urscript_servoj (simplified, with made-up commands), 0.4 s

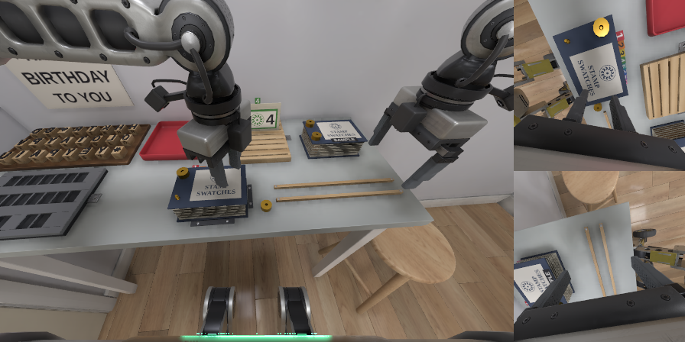R joints 131 64 -120 120 -72 88 -44, 363 -271 100, 0 0 -100, -100 -8 0, 110. L joints 111 27 -94 118 -72 86 -27, 332 53 98, 1 0 -100, 90 -44 1, 40. Torso joints 251. Base. Head 0 49. Camera 118 0 342, 66 0 -75, 0 -100 0
right: servoj([2.2837, 1.1228, -2.1011, 2.0962, -1.2573, 1.5331, -0.7596])
right: rq_move(0)
left: servoj([1.9307, 0.4790, -1.6492, 2.0534, -1.2521, 1.4991, -0.4758])
left: rq_move(163)
set_torso([0.251])
set_base([0.000, 0.000, 0.0000])
set_head([-0.0012, 0.8484])

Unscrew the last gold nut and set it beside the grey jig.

left: servoj([1.8606, 0.7661, -1.6031, 2.1004, -1.3125, 1.6144, -1.3025])
set_base([0.000, 0.000, -0.0002])
set_head([-0.0039, 0.8472])
